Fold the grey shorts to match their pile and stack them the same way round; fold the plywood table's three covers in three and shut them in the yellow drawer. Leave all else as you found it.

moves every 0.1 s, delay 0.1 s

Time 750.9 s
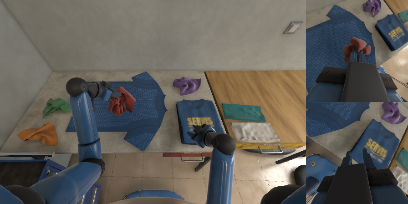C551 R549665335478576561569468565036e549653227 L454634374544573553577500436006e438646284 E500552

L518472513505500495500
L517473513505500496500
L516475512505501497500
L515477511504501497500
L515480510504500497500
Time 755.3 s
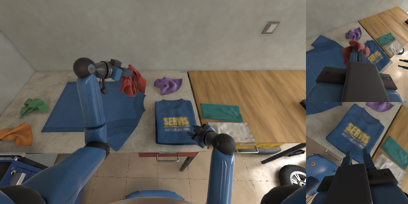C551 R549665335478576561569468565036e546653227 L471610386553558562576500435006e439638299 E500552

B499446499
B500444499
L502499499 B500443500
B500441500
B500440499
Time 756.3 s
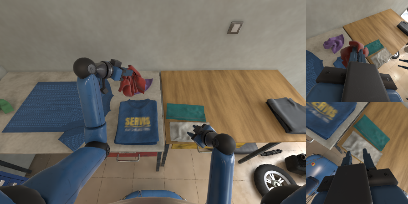C551 R549665335478576561569468565036e546653227 L471610386553558562576500435006e438638299 E500552

B500436500
B500437500
B500438499
B499439499
B499440500
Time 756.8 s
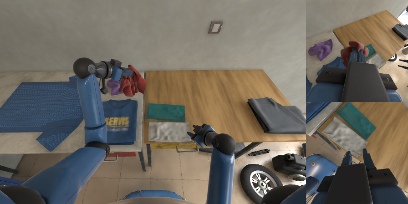C551 R549665335478576561569468565036e545653227 L471610386553558562576500435006e438638299 E500552

B500441500
B500443499
B500445500
B500446500
B500449500
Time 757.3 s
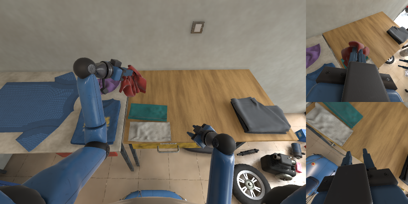C551 R549665335478576561569468565036e546653227 L471610386553558562576500435006e439638299 E500552

B500451499
B500454499
B500456500
B500460500
B500463500
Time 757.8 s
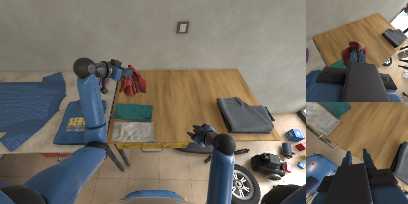C551 R549665335478576561569468565036e549653227 L471610386553558562576500435006e441638299 E500552

B500466500
B500469500
B500473500
B500476500
B500480499
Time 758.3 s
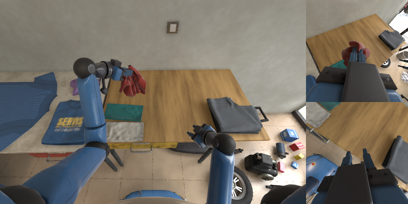C551 R549665335478576561569468565036e547653227 L471610386553558562576500435006e440638299 E500552

B500484500
B500488500
B500492500
B500496500
B501498500
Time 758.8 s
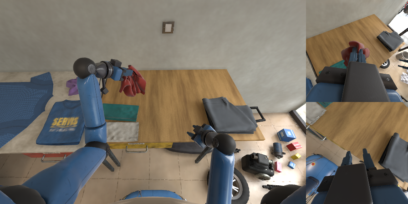C551 R549665335478576561569468565036e548653227 L471610386553558562576500435006e441638299 E500552

B506497500
B513494500
B519491500
B524488500
B529486500
